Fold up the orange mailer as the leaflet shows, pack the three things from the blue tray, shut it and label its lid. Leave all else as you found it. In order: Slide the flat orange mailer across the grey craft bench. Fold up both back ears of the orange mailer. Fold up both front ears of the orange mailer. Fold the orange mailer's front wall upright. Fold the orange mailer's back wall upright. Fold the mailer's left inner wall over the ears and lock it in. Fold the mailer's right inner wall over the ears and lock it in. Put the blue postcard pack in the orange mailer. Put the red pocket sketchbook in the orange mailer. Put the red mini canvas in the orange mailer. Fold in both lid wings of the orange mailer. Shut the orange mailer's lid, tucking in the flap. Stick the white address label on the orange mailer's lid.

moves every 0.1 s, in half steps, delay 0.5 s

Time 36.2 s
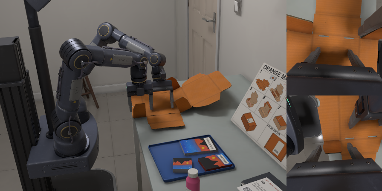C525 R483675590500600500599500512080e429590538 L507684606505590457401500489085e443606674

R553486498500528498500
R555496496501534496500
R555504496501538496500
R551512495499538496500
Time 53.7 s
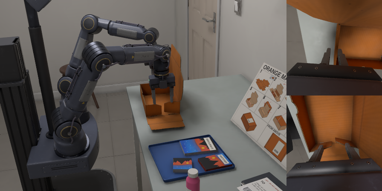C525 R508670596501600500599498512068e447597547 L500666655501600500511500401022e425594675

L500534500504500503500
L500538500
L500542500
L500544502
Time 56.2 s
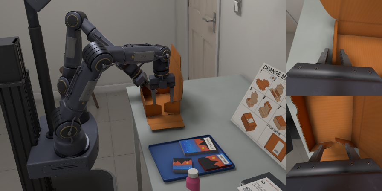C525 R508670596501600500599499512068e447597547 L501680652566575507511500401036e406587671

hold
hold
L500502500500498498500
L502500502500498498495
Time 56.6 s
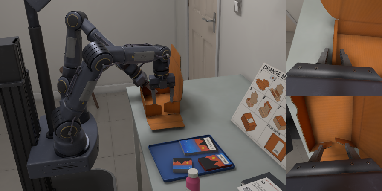C525 R508670596501600500599499512068e447597547 L501681652566575507511500401036e406587671

hold
L502500502503498496495
hold
L502502500500500498495
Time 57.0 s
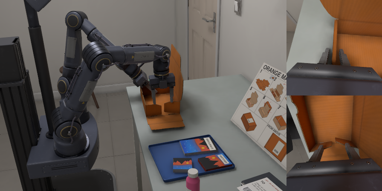C525 R508670596501600500599499512068e447597547 L501681652565575507510500401031e406587671

L500502500500500498500
L502500500500500498495
hold
L502500500502500498497
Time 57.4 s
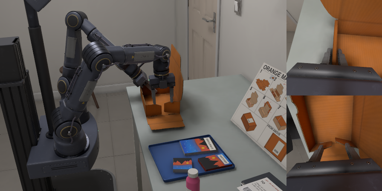C525 R508670596501600500599498512068e447597547 L501681652566575507511500401021e406587671

hold
L502500500501500496500
L502500500501500496497
hold
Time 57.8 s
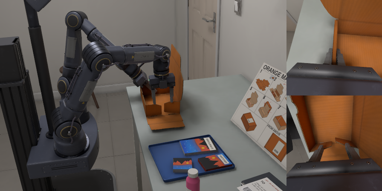C525 R508670596501600500599498512068e447597547 L500681652565575507511500401011e406587671

hold
hold
hold
L502502498
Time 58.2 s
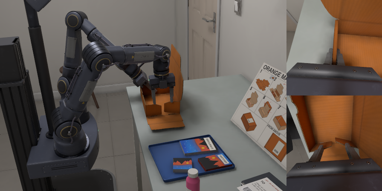C525 R508670596501600500599498512068e447597547 L500681652566575507511500401010e406587671

L504508499
L506518499
L508526499
L510532499
L510534501
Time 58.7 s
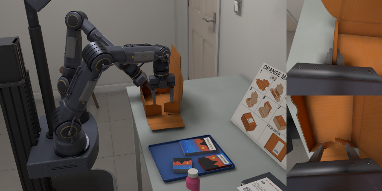C525 R508670596501600500599498512068e447597547 L500681652565575508512500401009e406587671

hold
hold
L510530501502502498513
hold
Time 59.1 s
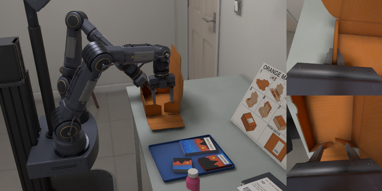C525 R508670596502600500599498512068e447597547 L501681652566575508512500401009e407587670

hold
L512530502502502498500
L510526501
L508510503
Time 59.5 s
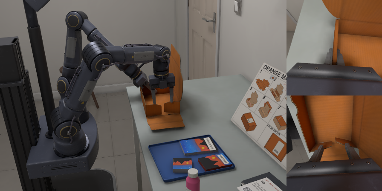C525 R508670596502600500599498512067e448597547 L501681652566575508512500401009e408587670

L504490503
L501478504505500507500
L501468504501498518500e500502526
L500466502498498528500e509506532
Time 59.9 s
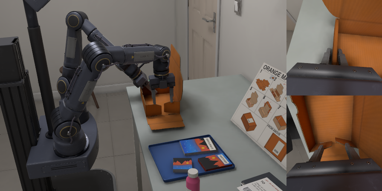C525 R508670596502600500599498512067e448597547 L501682652566575506512498401022e408587671

L496468499496500538500
L491462495495500548500
L489458494492500555500
L487454494492500557500
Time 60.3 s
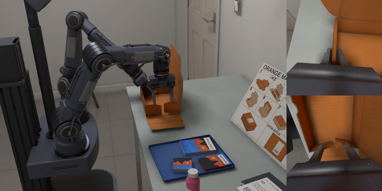C525 R508670596501600500599499512067e447597547 L500681652562578507511500401022e406588672

L495464503493502549500
L509482520495502536500
L513504524497500520500
L508520515
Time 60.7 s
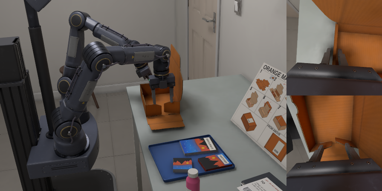C525 R508670596501600500599499512067e447597547 L499673652538592506512501401022e410589676

L502528502
L498532500
L498528500
hold
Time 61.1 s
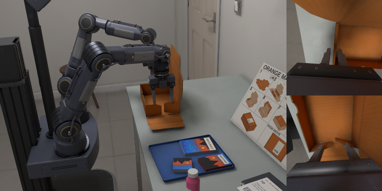C525 R508670596501600500599499512067e447597547 L499666653504600500511500401022e423593674

hold
R497494495499500504484
R497468492499506504500
R497464467502530502500
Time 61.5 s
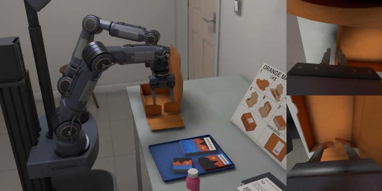C525 R508670596501600500599499512067e447597547 L500669655501600500511500401022e425594675

R497478439504556501500
R497490423506570503500
R498492421506572503500
R495494422506572503500
